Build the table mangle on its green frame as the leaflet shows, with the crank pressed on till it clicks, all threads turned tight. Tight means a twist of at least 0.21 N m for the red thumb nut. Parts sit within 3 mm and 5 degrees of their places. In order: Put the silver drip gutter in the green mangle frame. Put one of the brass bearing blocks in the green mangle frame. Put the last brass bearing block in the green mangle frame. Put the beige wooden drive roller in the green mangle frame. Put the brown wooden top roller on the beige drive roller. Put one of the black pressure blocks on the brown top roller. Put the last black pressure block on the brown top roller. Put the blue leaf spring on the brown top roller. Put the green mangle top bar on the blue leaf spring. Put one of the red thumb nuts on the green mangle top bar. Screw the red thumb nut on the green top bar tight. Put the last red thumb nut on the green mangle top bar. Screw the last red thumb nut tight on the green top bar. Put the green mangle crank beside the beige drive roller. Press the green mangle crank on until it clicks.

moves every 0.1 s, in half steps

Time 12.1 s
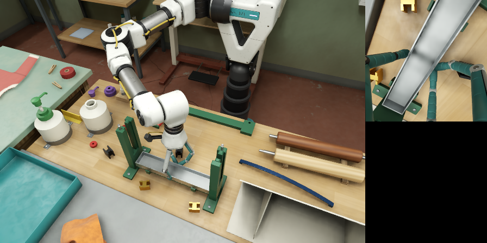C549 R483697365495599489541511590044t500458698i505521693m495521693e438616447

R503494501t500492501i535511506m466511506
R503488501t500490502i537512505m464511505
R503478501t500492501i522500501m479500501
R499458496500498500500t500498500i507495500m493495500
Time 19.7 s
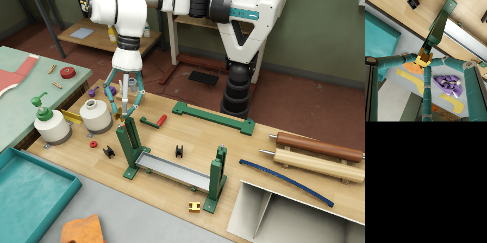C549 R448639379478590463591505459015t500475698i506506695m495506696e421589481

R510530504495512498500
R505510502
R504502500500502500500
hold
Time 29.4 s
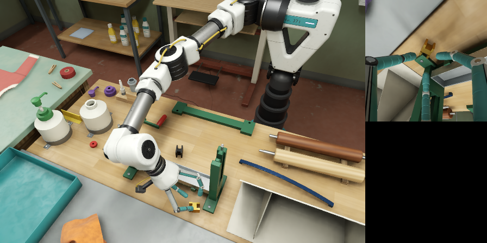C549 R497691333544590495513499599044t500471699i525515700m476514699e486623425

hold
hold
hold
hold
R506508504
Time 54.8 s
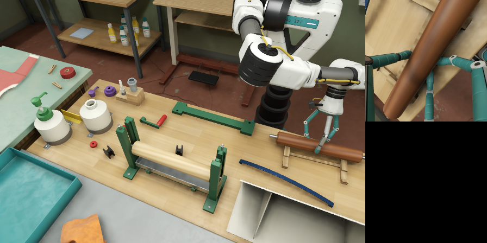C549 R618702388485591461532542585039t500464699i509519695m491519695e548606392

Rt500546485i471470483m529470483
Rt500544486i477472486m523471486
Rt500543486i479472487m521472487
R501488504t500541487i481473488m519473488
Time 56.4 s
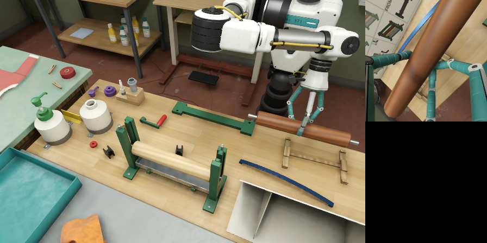C549 R588666383485591461533542585037t500464699i505519694m495519695e512584407

R392396482499504503500m509479494e386456592
R394396481t500530493i492480495m508479494e394462597
R395398483i492480494e401474599
R394398481e409478602
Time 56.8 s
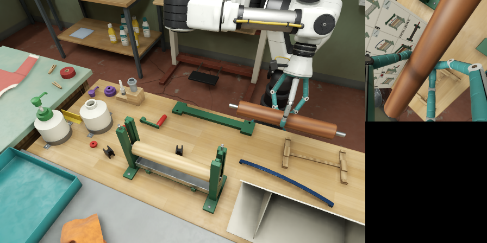C549 R570650380484591461534542584037t500464699i506519695m495519695e494578422

R392398482498502501500e416484604
R388408482t500529493i493480495m507480495e424492603
R383424481e431506598
R376448480501504502500i493481495e429518599
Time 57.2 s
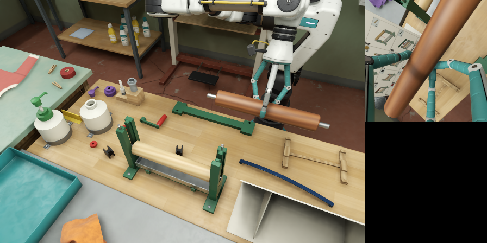C549 R551635377484591461534542584037t500464699i506519695m495519695e481576439

R367468479t500528493e436528596
R362482477i494481495e437538598
R358490476498502501500e447542594
R358494476498502501500e453542589
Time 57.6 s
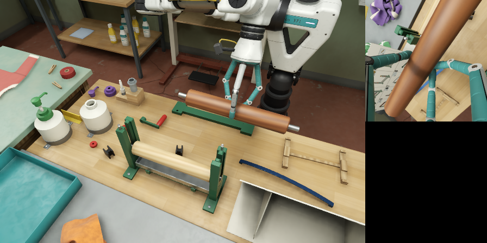C549 R528632372484591462536542584037t500464699i506519695m495519695e471581454

R358494476e461540582
R358494476499502503500e470534572
R358492478e476528565
R363498479499502503500
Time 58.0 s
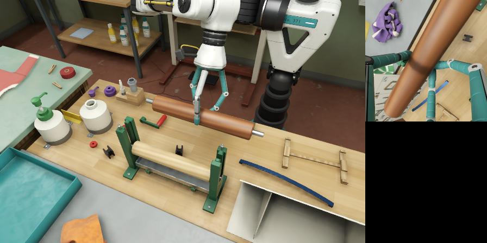C549 R503632368484591462536542583037t500464699i506519695m495519695e465587466

R372506479
R397526484498504501500
R432548490i493481494
R464556495
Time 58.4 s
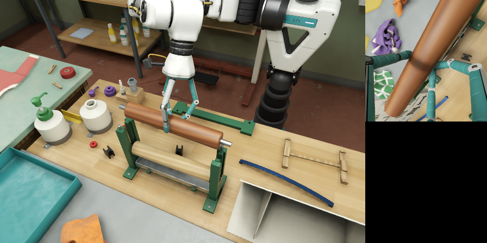C549 R484637365483591462538541583037t500464699i506519695m495519695e463592472

R487546499
R500528500
R503512503t500529493i492481495m508480494
R505500502
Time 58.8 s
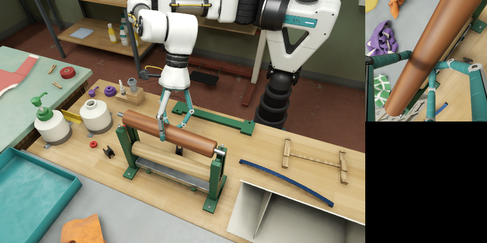C549 R482644364483591462538542583037t500464699i506519694m495519695e462595473

hold
hold
hold
hold
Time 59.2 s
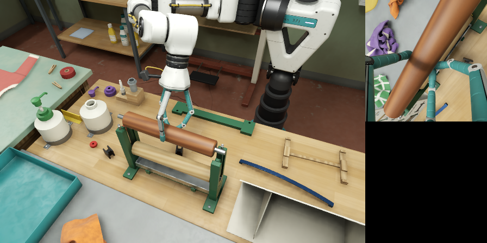C549 R482645364483591462538542582037t500464699i506519695m495519695e462595473

R507490502t500528494i493481495m507481494
hold
R507490502
hold
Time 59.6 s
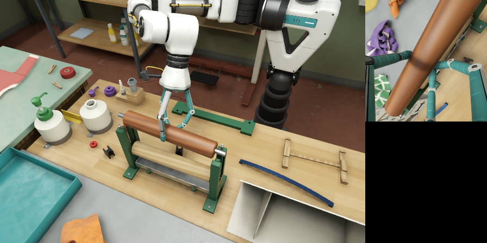C549 R482644364483591462538542582037t500464700i506519695m495519695e462595473

Rt500526494i495482496m506482495
Rt500525494i495483496m505482495
Ri496483496
Rm504483496
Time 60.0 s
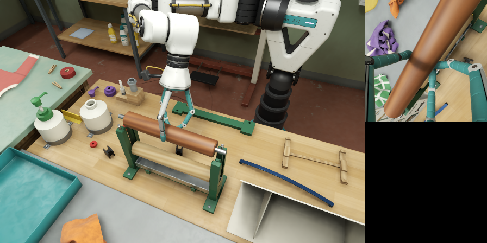C549 R482644364483591462538542582037t500464699i506519695m494519695e462595473

R503496503i495483496m505482496
R503502503497498499500
R501510502497498497500
R501516502
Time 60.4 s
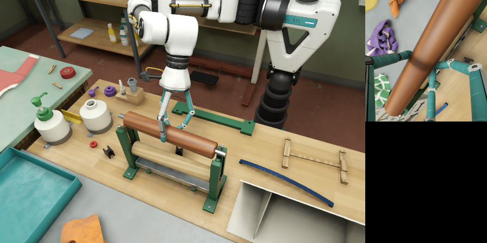C549 R482645364484591461538542582037t500464699i506519695m494519695e462596474

R501522502
R503528503
R505538502
R503550503
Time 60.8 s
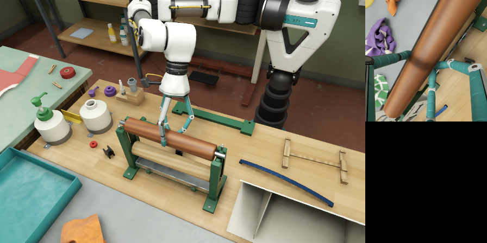C549 R482651364484591461538542582037t500464699i506519695m494519695e462598475

R503564503e496522512
R503572503e496522512
R505564502
R505550502
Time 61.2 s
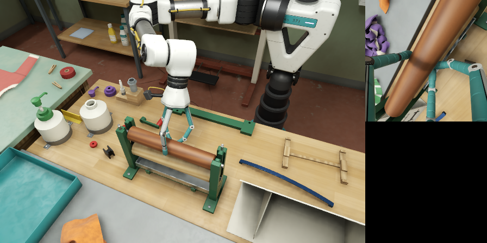C549 R482662364484591461538542582037t500464699i506519695m494519695e461602476

R505530502
R505516502
hold
hold
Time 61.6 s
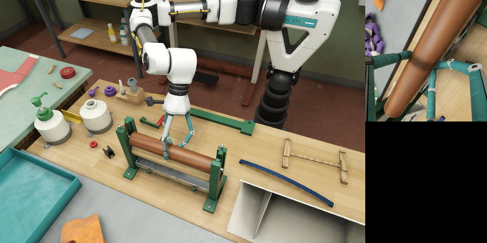C549 R482668364484591461538542582037t500464699i506519695m494519695e461604476

hold
R503496501t500519496i494491497m506490496
R503494501t500506499i499496499m502496499
Rt500499500i501500500m499500500
R503490501t500498500
R503484501t500498500i502500500m498500500
